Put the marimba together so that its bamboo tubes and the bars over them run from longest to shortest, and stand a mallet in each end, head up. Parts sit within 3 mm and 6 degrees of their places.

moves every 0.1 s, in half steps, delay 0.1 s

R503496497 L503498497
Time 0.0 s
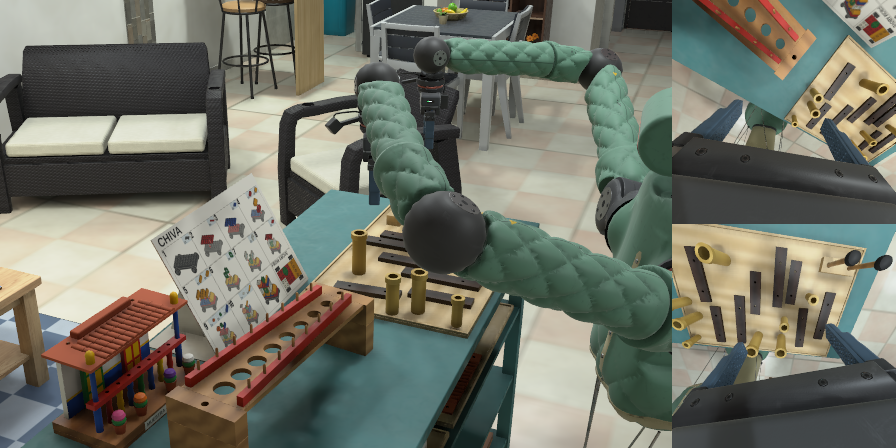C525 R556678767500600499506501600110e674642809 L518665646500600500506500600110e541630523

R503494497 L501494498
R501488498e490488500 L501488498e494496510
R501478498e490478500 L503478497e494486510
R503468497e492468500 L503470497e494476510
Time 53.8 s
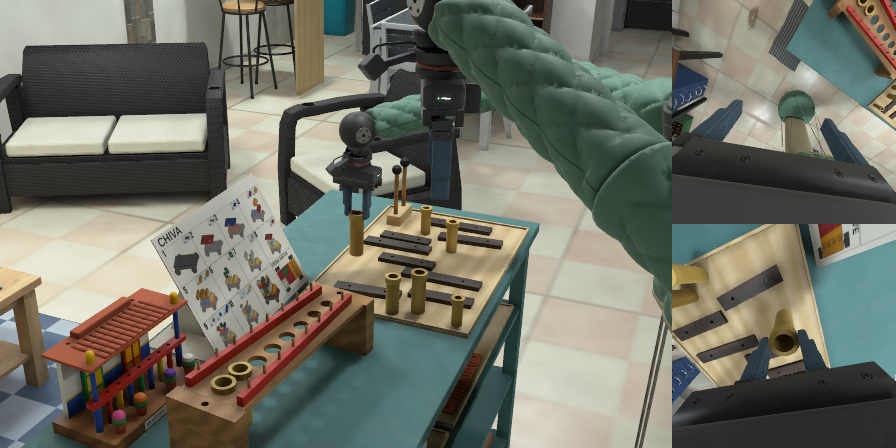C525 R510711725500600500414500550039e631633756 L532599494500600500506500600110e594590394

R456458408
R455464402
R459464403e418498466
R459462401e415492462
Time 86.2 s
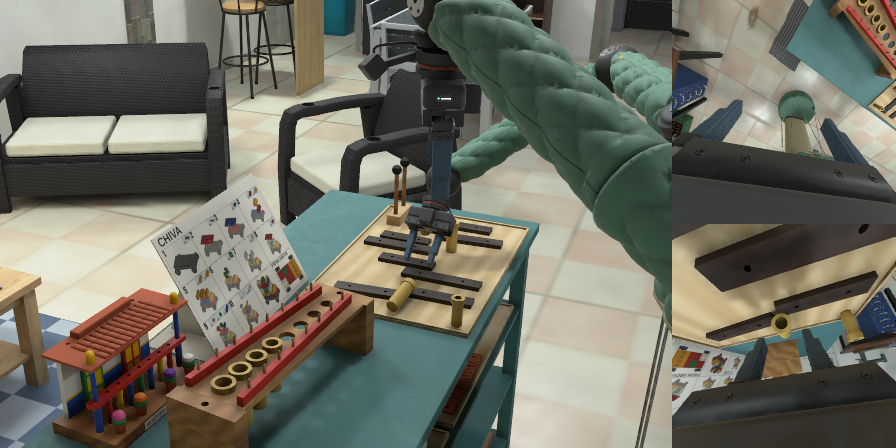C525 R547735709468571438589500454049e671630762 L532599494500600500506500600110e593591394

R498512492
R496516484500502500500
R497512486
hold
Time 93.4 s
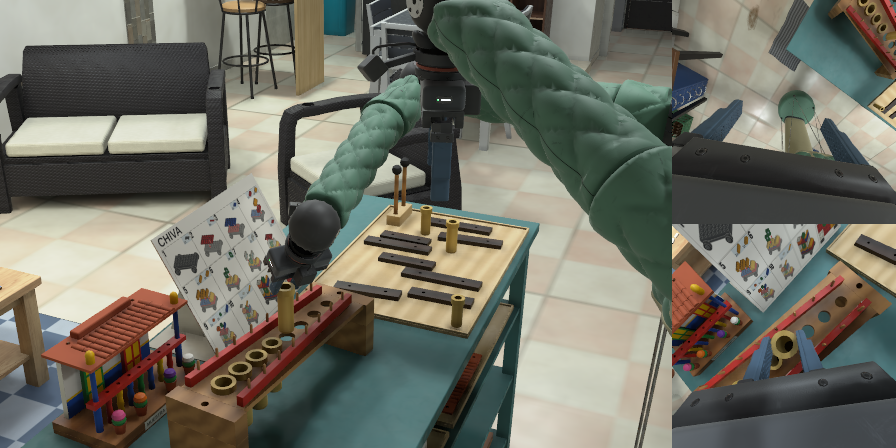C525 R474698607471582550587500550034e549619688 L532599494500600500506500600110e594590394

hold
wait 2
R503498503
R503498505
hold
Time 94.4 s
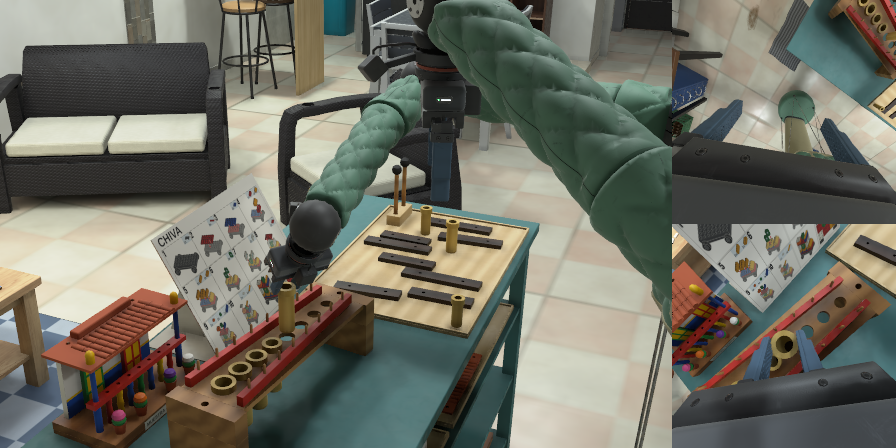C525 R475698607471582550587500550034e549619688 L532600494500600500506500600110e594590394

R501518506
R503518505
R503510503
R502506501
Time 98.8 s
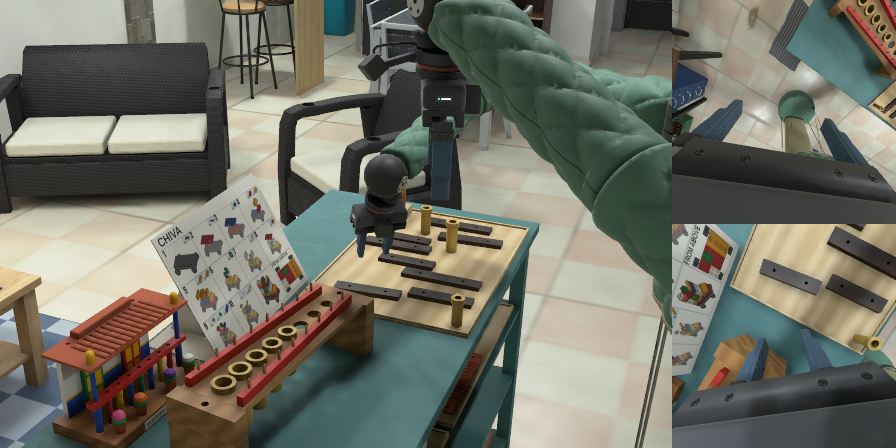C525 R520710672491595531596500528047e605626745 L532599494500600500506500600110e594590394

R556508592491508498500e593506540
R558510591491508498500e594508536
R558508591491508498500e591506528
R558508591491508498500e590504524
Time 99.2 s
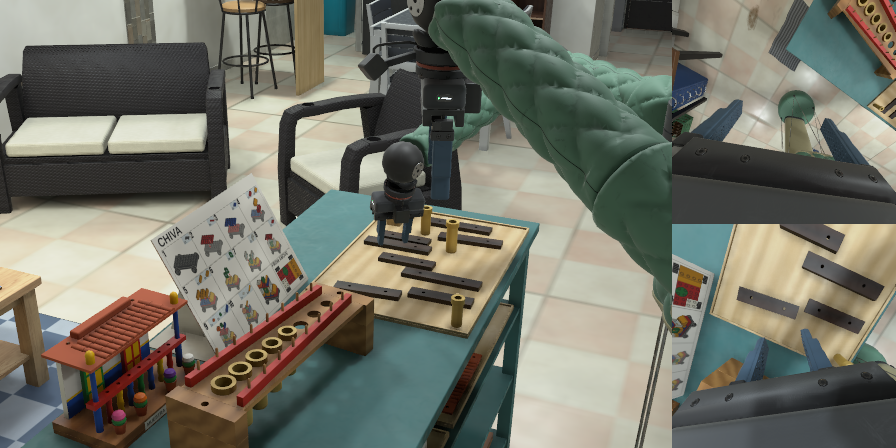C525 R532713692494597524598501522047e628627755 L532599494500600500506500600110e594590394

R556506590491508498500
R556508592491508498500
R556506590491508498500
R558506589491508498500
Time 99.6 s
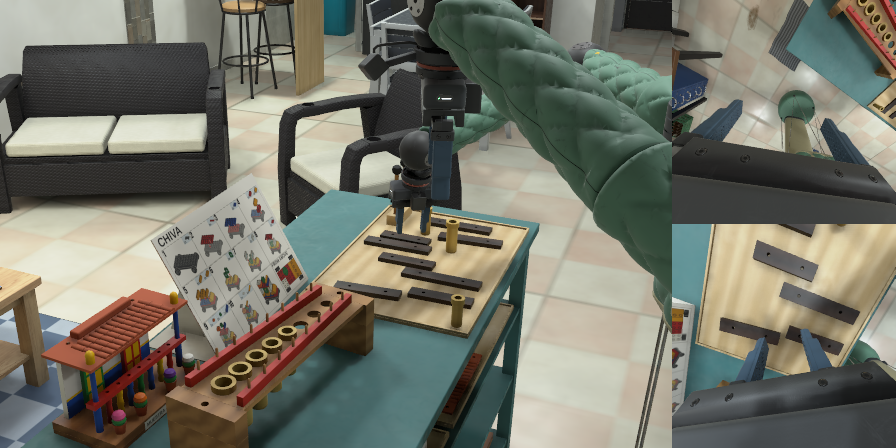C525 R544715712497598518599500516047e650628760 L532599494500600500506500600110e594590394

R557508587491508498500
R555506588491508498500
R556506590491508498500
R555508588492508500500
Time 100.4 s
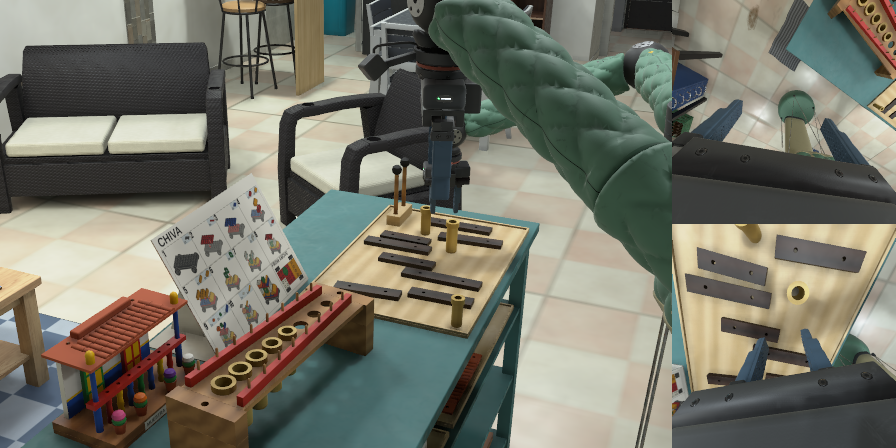C525 R567720751500600504600500504047e687628761 L532599494500600500506500600110e593590394

R538514559494506499500
R522522534
R509524512
R502514500500500500500
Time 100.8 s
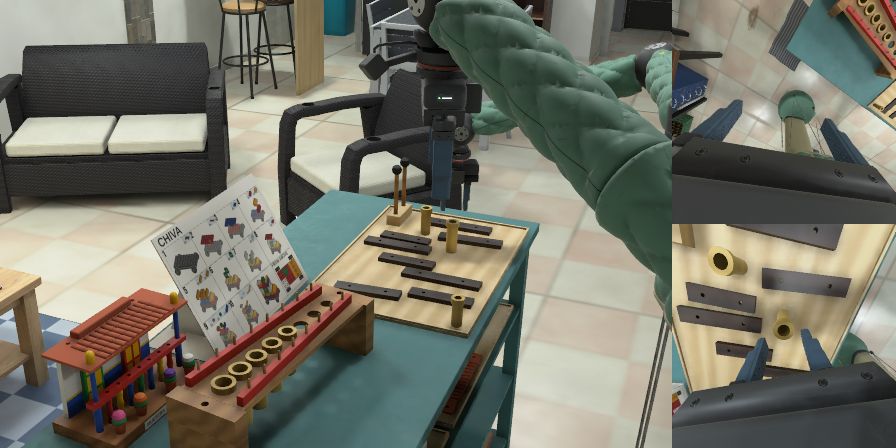C525 R574724762500600500600500501047e694628759 L532599494500600500506500600110e593590394

hold
hold
R503496497
hold
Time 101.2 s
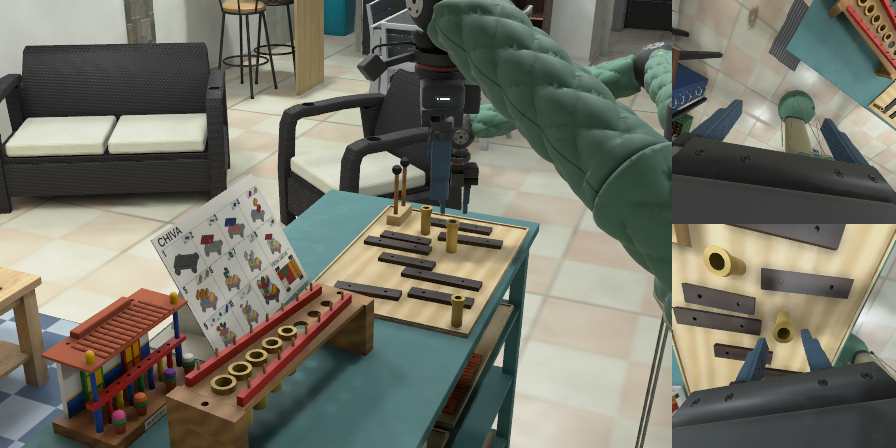C525 R574726763500600500600500500047e694628759 L532599494500600500506500600110e593590394

hold
R499496496
R499496494
R501496494
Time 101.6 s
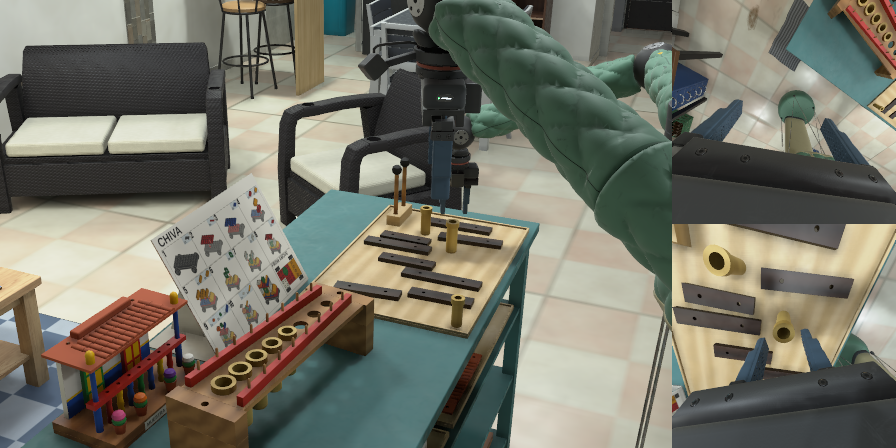C525 R574726762500600500600500500047e694628760 L532599494500600500506500600110e593590394

hold
hold
R503506497
R503518497
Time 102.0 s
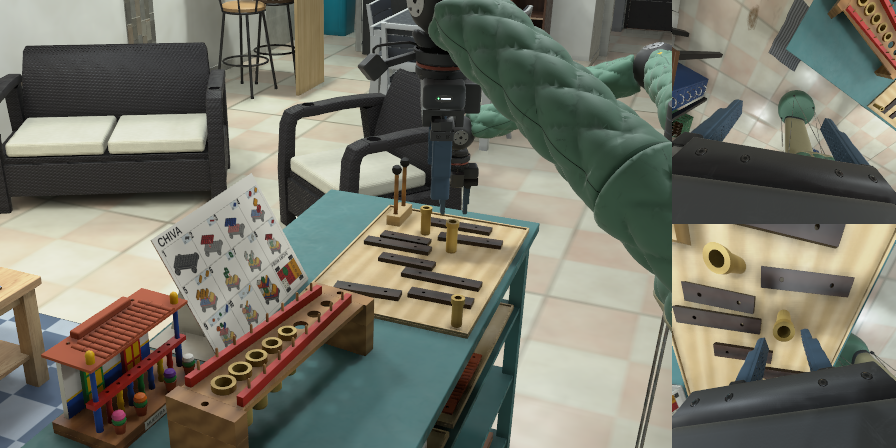C525 R574726762500600500600500500047e694628760 L532599494500600500506500600110e593590394

R501524498
R501526498
R502522500
R502518500
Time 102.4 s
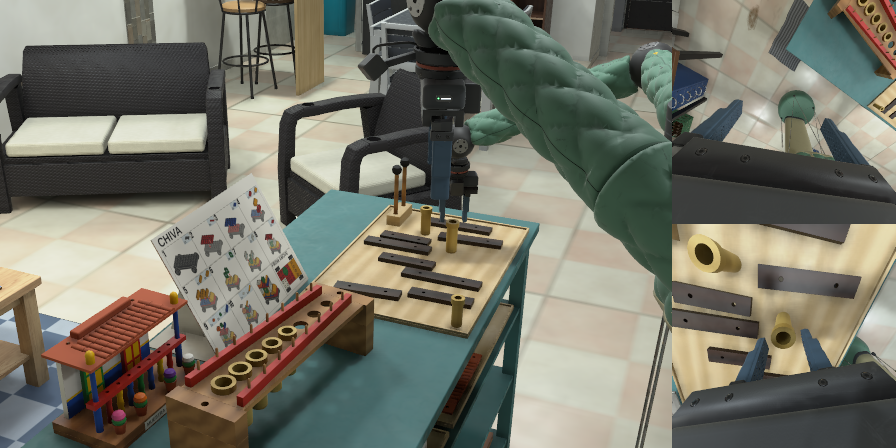C525 R574732762500600500600500500047e691628760 L532599494500600500506500600110e593590394

hold
R503500497
R501496498500500500460
R501496498500500500460
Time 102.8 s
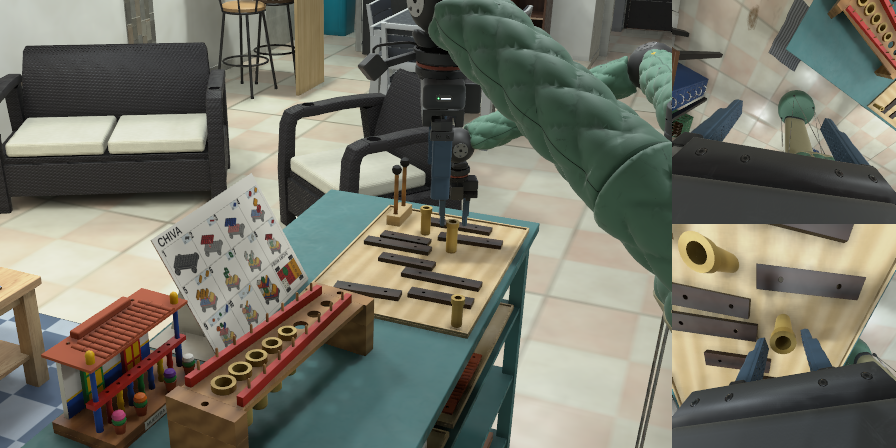C525 R574734762500600500600500500047e690628760 L532599494500600500506500600110e594590394

R501496498500500500460
R501498498500500500490
R501498498500500500490
R501496498500500502490
hold
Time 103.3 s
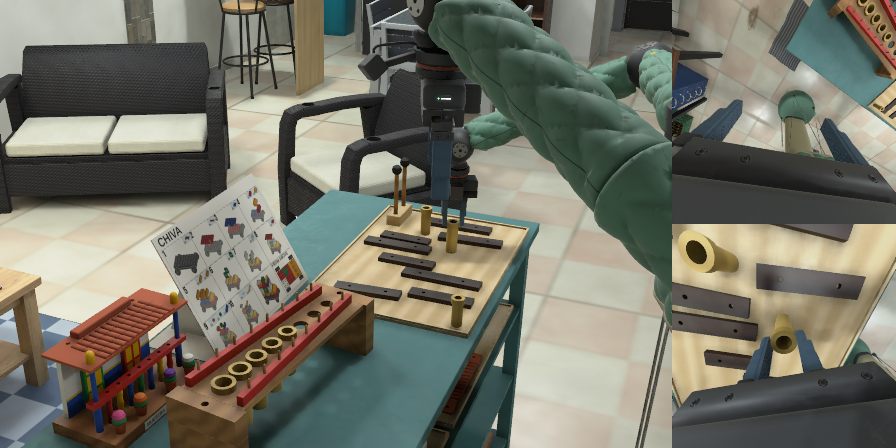C525 R574734762500600500600500500034e690628760 L532599494500600500506500600110e593590394

hold
hold
hold
R501482498
R499466496
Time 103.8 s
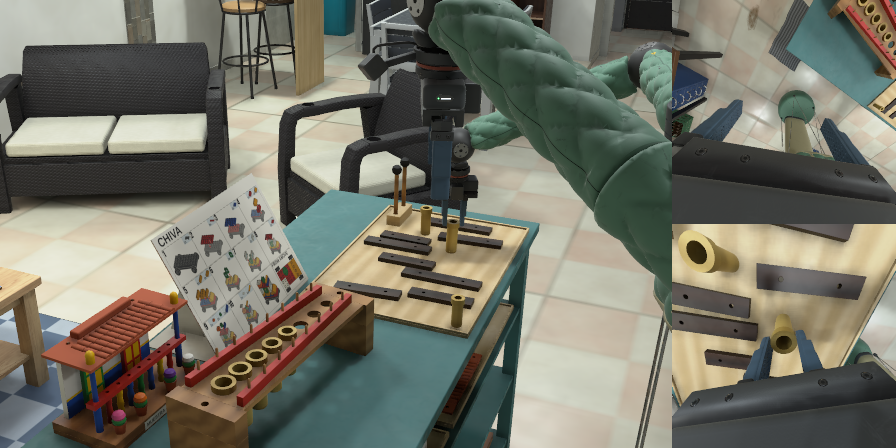C525 R574734762500600500600500500034e691628760 L532599494500600500506500600110e593590394

R489452478
R478444456
R462448435
R451456421
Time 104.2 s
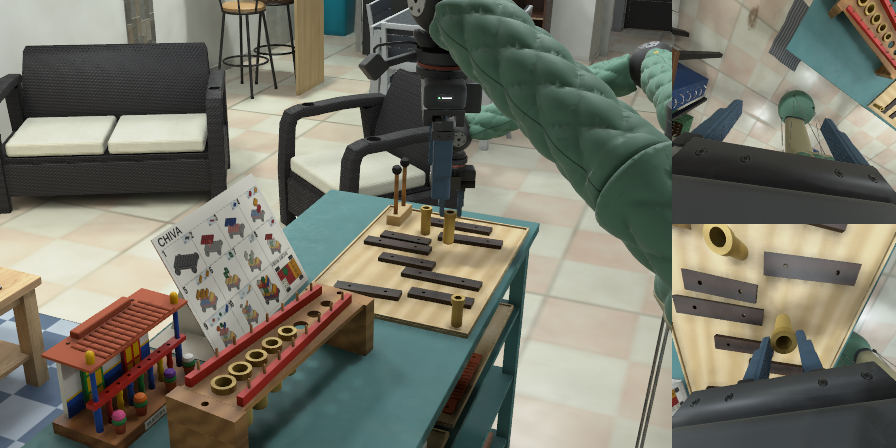C525 R570724756499600500600501500034e691628760 L532599494500600500506500600110e594590394

R445458412
R446458410
R446458410
R446458410500500500500
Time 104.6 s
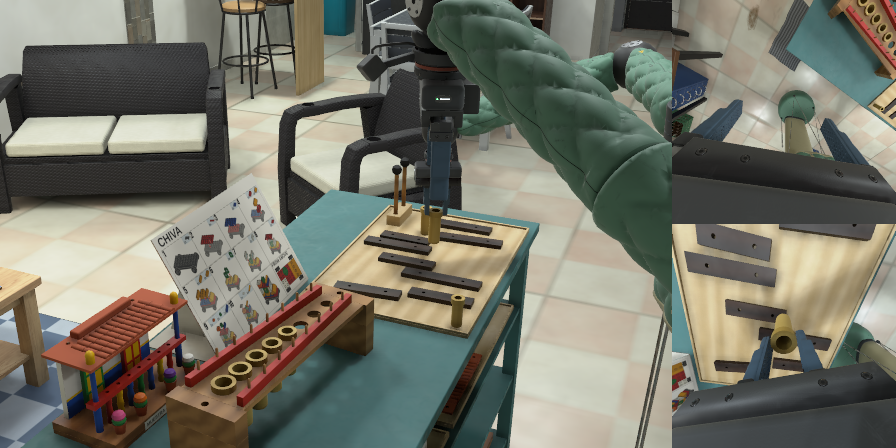C525 R558716737500600500600500500034e680628761 L531599494500600500506500600110e593590394

R446458410
R446460410
R446460410e405494497
R446462408e400490494
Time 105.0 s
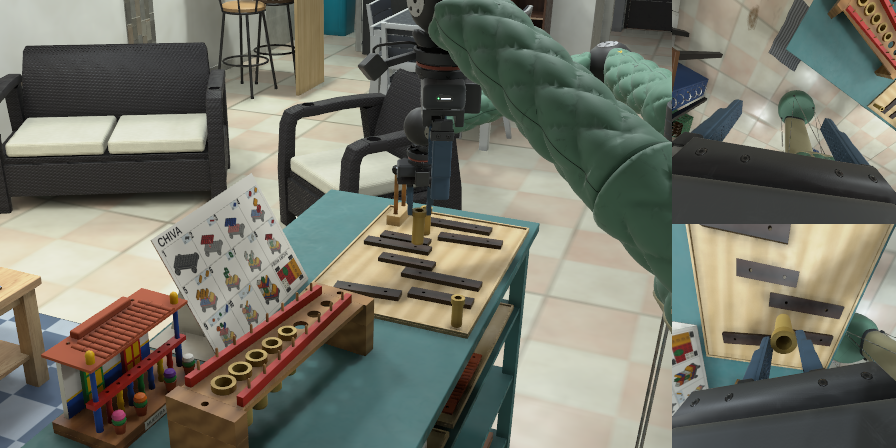C525 R546708718500600500600500500034e665628762 L532599494500600500506500600110e593590394

R446464410e401490490
R447468412e400492486
R446468410e399490480
R446468408e393484473
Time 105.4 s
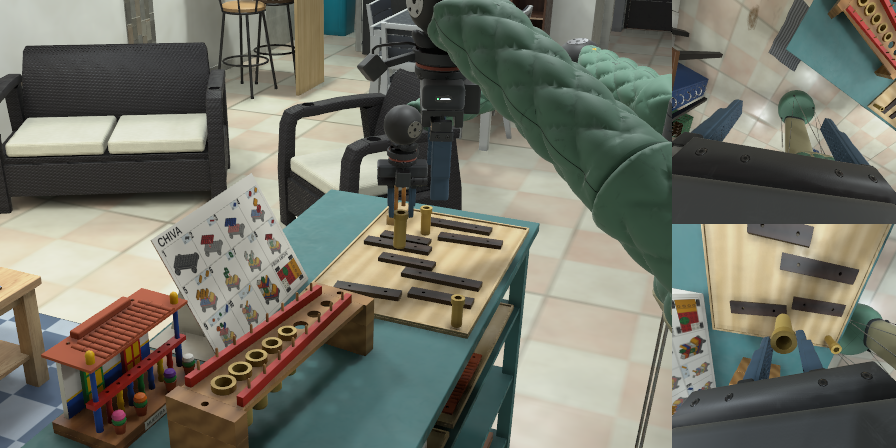C525 R534701699500600500600500500034e646626760 L532599494500600500506500600110e594590394

R443468406
R444470408
R446474408
R446476408
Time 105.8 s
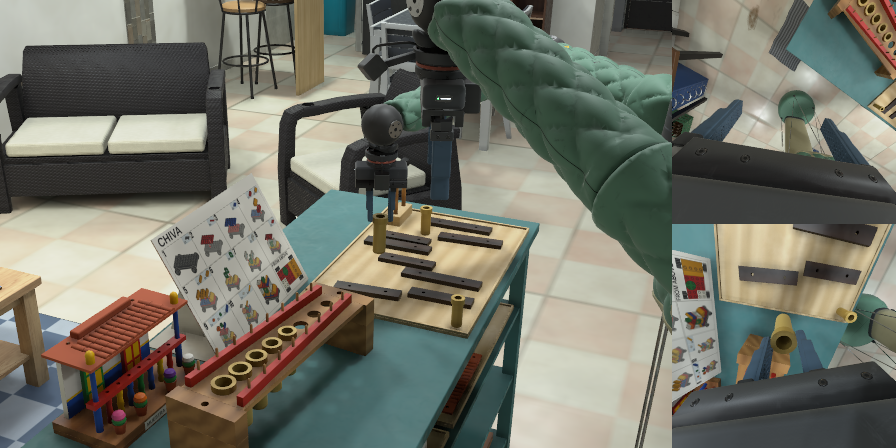C525 R521695679500600500600500500034e625623754 L532599494500600500506500600110e594590394

R443476406e395488453
R446478408e398484448
R446478408
R446480408
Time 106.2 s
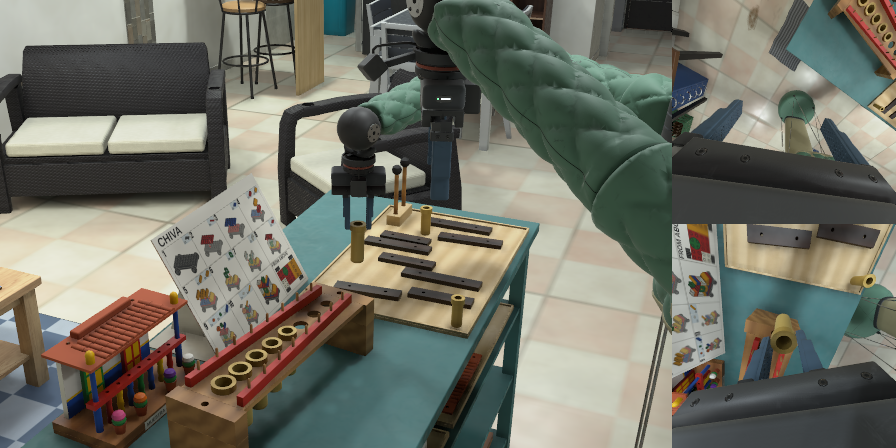C525 R509691659500600500600500500034e605620745 L532600494500600500506500600110e594590394

R443480406
R444484408e406492429
R444484410e409490425
R444486408e410498420
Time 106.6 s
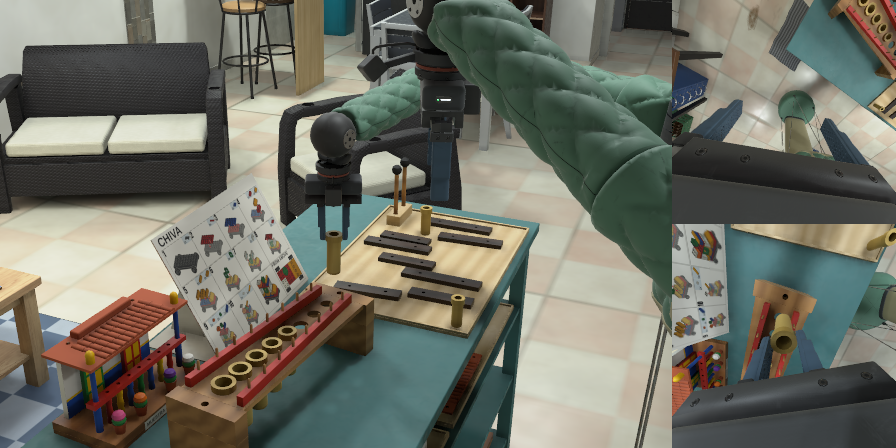C525 R496688639501600500600499500034e586618732 L532600494500600500506500600110e594590394

R446500410e416504419
R450518417
R463548439
R475566461
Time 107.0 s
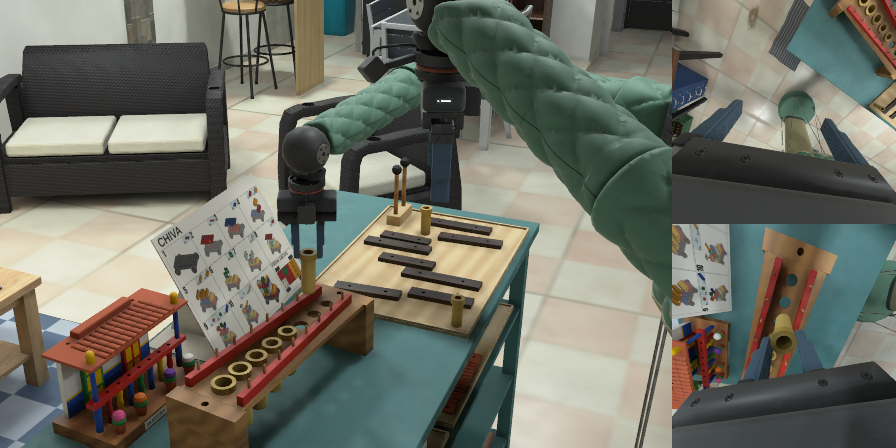C525 R484690620501600500600499500034e569617717 L532600493500600500506500600110e594590394

R490562484
R500542498
R504518501
hold
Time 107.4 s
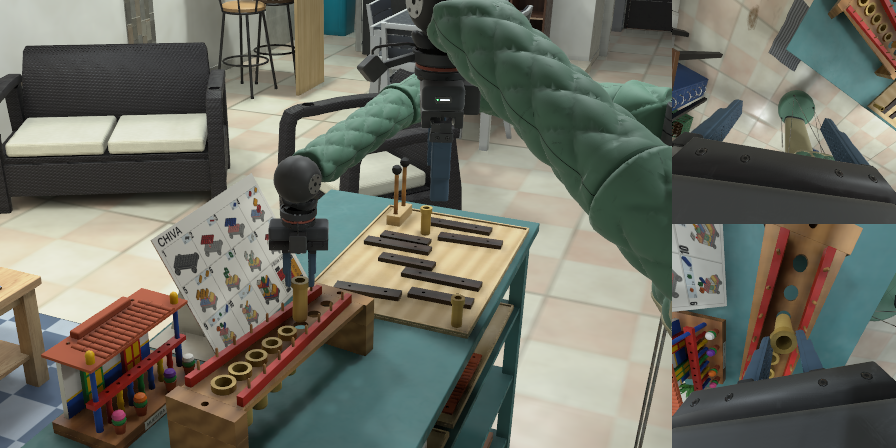C525 R482702616500600500600500500034e564624711 L532599494500600500506500600110e594590394

R502496501
hold
hold
hold
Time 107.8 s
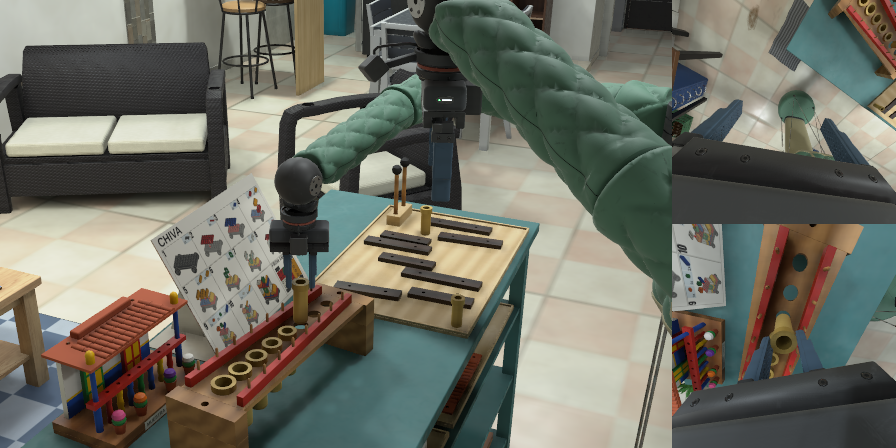C525 R482702616500600500600500500034e564624711 L532600493500600500506500600110e594590394

R503498505
R504498507e494502493
Re492502492
R503496503
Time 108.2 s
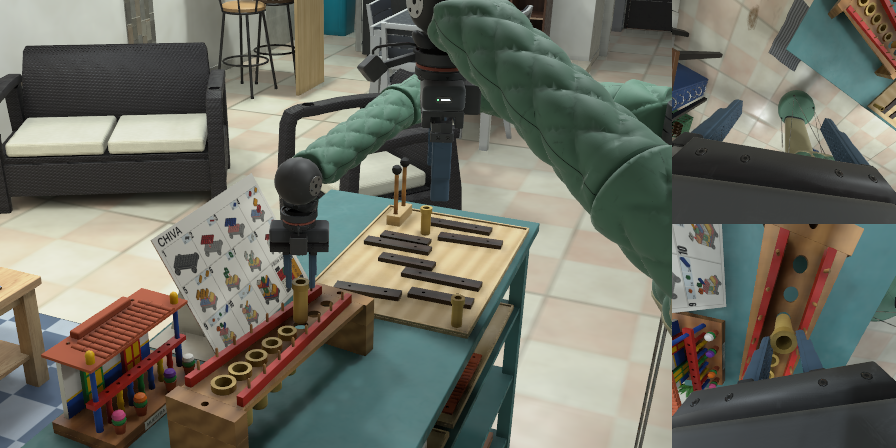C525 R482702617500600500600500500034e564624711 L532599494500600500506500600110e594590394

hold
hold
R502504500
R502510500
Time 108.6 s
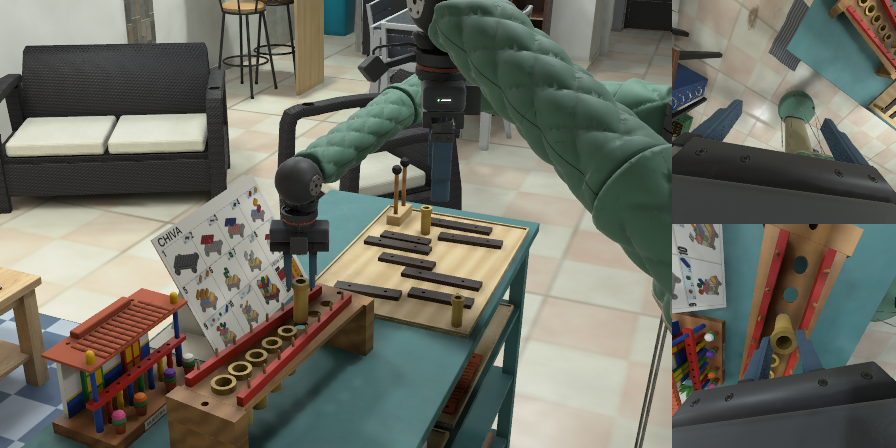C525 R482702617500600500600500500034e564624711 L532600494500600500506500600110e594590394

R502510501
R502506501
R502506501
R502508501
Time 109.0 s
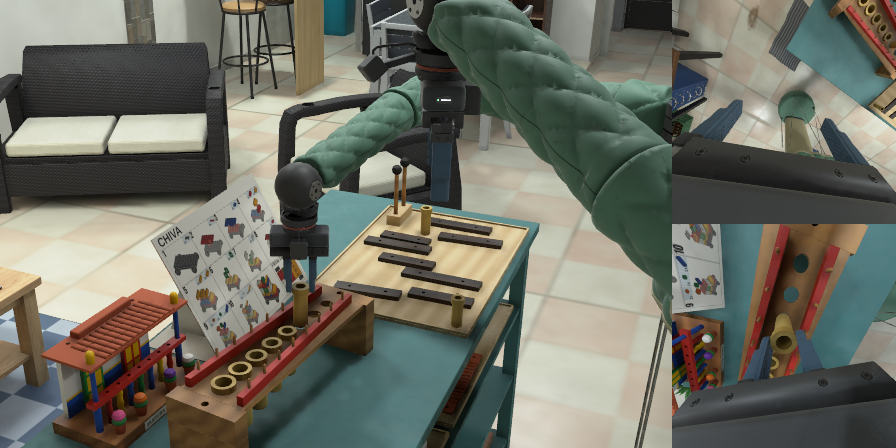C525 R482705617500600500600500500034e564625711 L532600494500600500506500600110e594589394

hold
hold
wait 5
R504508501
R504522501
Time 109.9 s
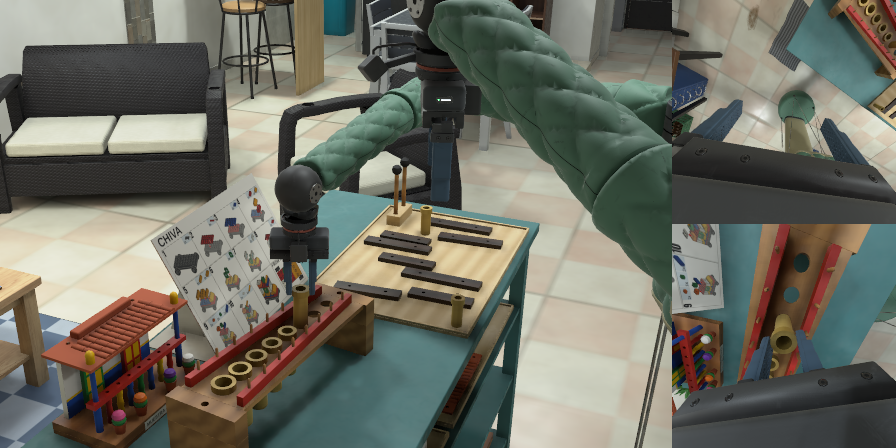C525 R482706617500600500600500500034e564626711 L532600494500600500506500600110e594589394

R502542501e488524484
R500556502e485526481
R502558501
R502548501
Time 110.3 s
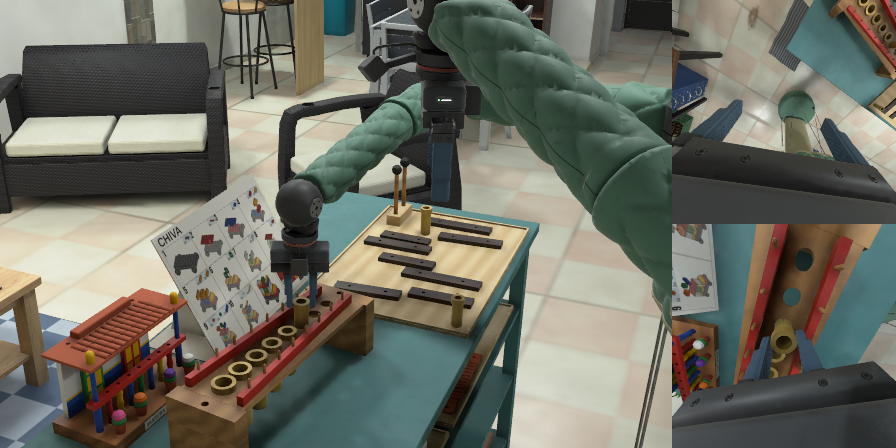C525 R482715617500600500600500500034e563629710 L532600494500600500506500600110e594590394

R502532501
R504520501500500500510
R502506501500500500506
R502500501
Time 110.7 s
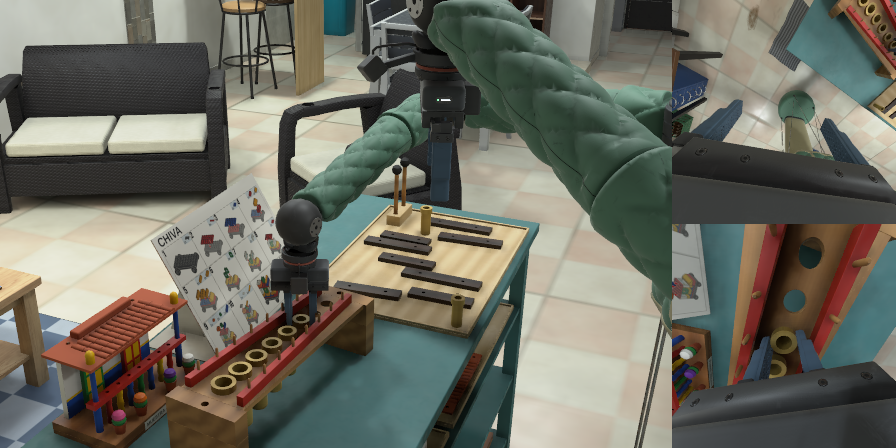C525 R482723617500600500600500500039e563634709 L532600494500600500506500600110e594590394

hold
hold
hold
hold
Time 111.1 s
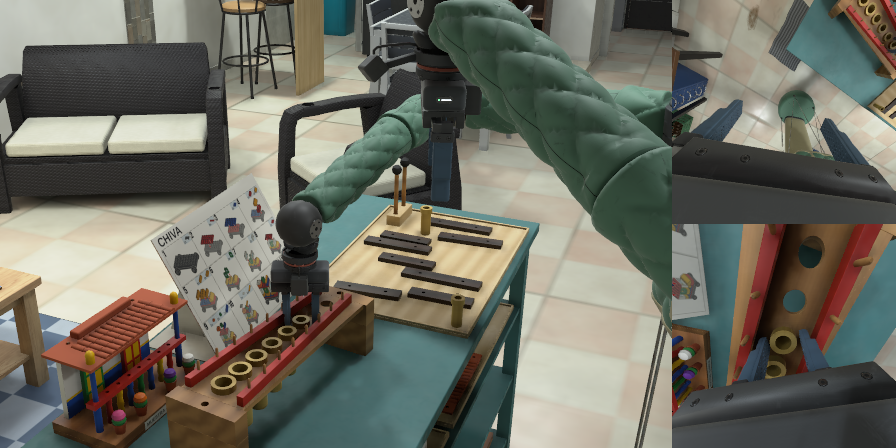C525 R482723617500600500600500500040e563634709 L532599494500600500506500600110e594590394

hold
R502482501
R503462503
R507434513
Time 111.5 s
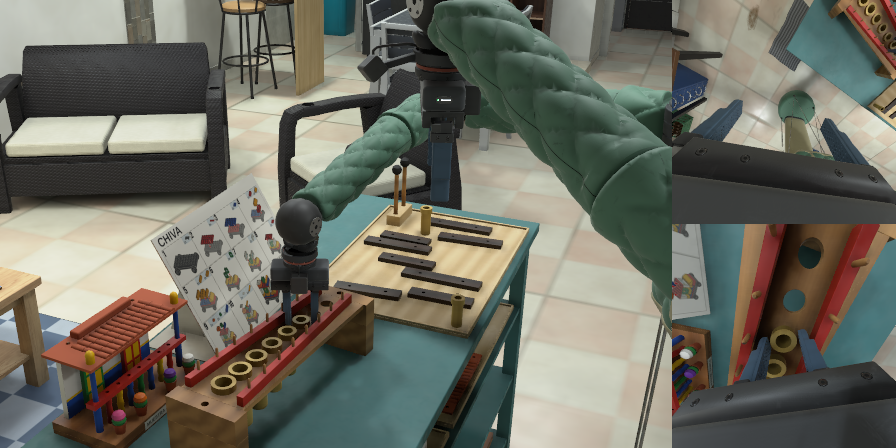C525 R482721617500600500600500500040e563633709 L532600494500600500506500600110e594590394

R515420527e512464518
R527430553
R536454578500500500505
R545484596
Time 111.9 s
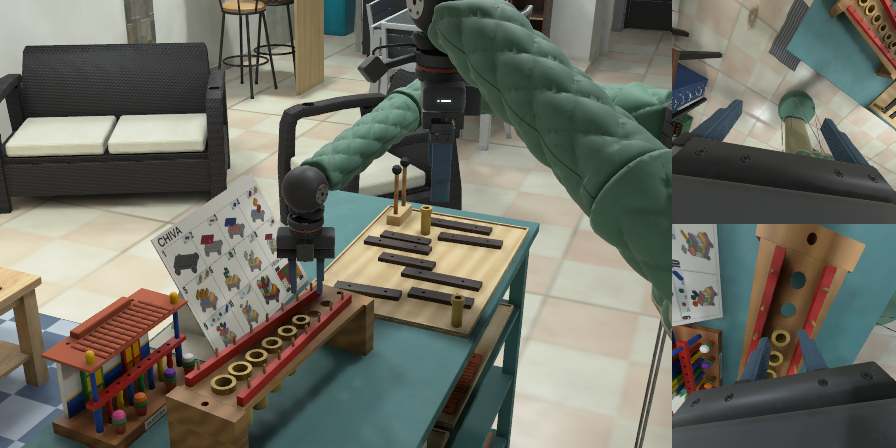C525 R485707624500600500600500500040e568626715 L532600494500600500506500600110e594591394

R547500604e561500562
R549508604e567502560
R546506602e564504553
R548510600e567508552
